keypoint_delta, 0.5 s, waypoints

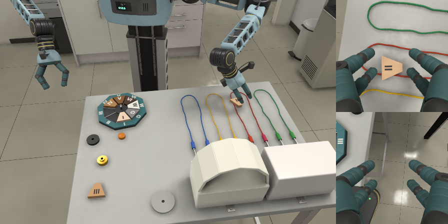R -458 676 825, 13 83 -55, -97 0 -23, 52, tips 19 -34 131, 19 34 131, -19 34 131, -19 -34 131. L 296 727 821, 50 86 12, 22 0 -98, 52, tips 19 34 131, 19 -34 131, -19 -34 131, -19 34 131. Base. Camera 786, -1 71 70, 100 1 0

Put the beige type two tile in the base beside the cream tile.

R500500500504500501496500499t500500500i500501500m500500500r500500500 L503533499503499499497499507t500500500i500500500m500500500r500500500 B500500500
